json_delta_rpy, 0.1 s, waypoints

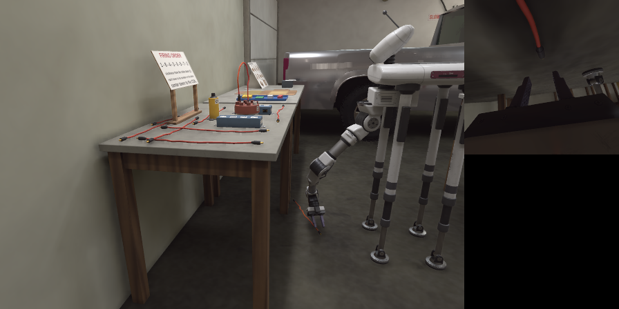R 456 -12 64, -27 69 -67, -93 -37 -1, 44. Base. Camera 537 1730 1102, 26 -92 -31, -97 -26 -3

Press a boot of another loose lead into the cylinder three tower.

{"arm": {"position": {"x": -0.1, "y": 0.0, "z": -8.8}, "rotation": {"roll": -0.3, "pitch": 0.2, "yaw": 0.2}}, "base": {"forward": -0.3, "left": 0.4, "turn_left": 0.0}}
